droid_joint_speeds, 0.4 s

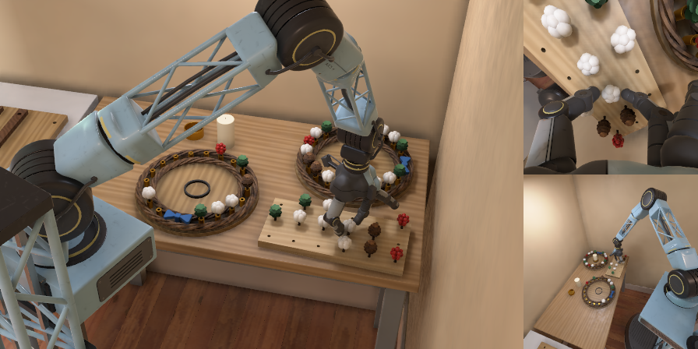R joints 40 56 22 100 -35 32 21, 678 -267 62, 0 0 -100, 96 -29 0, 36, tips 0 -31 175, 30 124 157, 0 29 178, -30 124 157. Torso joints 623. Base. Camera -499 -821 1271, 63 44 -64, 57 -82 1

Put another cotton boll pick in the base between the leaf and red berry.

[0.01, -0.02, 0.01, 0.01, 0.01, 0.01, -0.01, 0.82, 0.000, 0.006, 0.001, 0.000, 0.000, 0.000, 0.000, -0.007, 0.003, 0.000, 0.000, 0.000, 0.000, 0.000, 0.000, 0.000]
